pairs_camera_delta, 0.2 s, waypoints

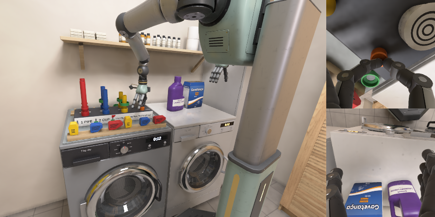R 397 -200 1077, -6 95 30, -81 13 -58, 126, tips 0 -75 145, 23 74 147, 0 74 147, -23 74 147. L -144 -23 1063, -6 95 31, 32 -28 91, 0, tips 0 13 142, 23 -97 134, 0 -4 142, -23 -99 133. Base. Camera 409, 6 -95 -30

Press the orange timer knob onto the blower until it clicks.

R: position x=-1 y=-1 z=+0 rotation rx=+0.1 ry=+0.0 rz=+0.0 | L: position x=-1 y=+0 z=-4 rotation rx=-0.9 ry=-0.2 rz=+0.2 grip=+41 thumb thumb_x=+0 thumb_y=+18 thumb_z=+3 index index_x=+0 index_y=-4 index_z=-4 middle middle_x=+0 middle_y=-26 middle_z=+5 ring ring_x=+0 ring_y=-3 ring_z=-3 | base forward=+0 left=+0 turn_left=+0.0
